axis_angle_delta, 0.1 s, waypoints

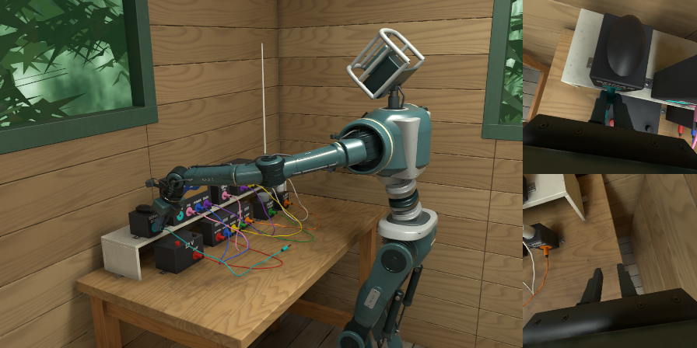R 441 -397 981, 50 0 -87, 0 -100 0, 27. L 628 571 985, 49 0 -87, 2 -100 1, 13. Base. Camera -488 1632 1559, 53 -81 -26, -84 -54 -3

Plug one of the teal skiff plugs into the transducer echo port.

right position: 0.0 0.0 0.0
left position: 0.1 -0.2 0.0; rotation: -0.02 -0.51 -0.86 0.8; gripper: 2.7
base: 0.0 0.0 0.0
